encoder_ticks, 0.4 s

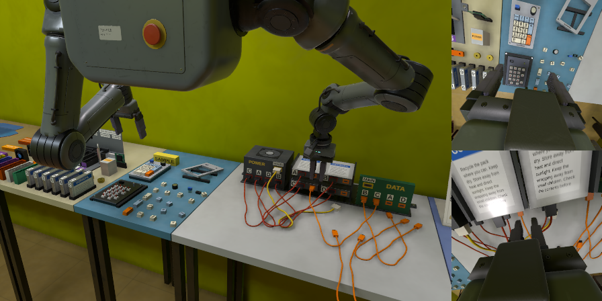R joints 47 45 -71 85 -65 -32 120, 487 -283 102, 15 -1 -99, -5 -100 0, 20. L joints -23 1 11 137 39 -102 -47, 305 350 223, 26 0 -97, 0 -100 0, 94. Torso joints 610. Base. Camera -579 -399 593, 85 37 -36, 40 -92 1
2587,2562,1237,3020,1307,1686,3413,20,1786,2055,2173,3603,2487,889,1518,94,610,0,0,2048

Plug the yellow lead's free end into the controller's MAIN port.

2550,2651,1278,3064,1303,1701,3502,35,1787,2056,2174,3603,2487,888,1519,94,610,0,0,2048
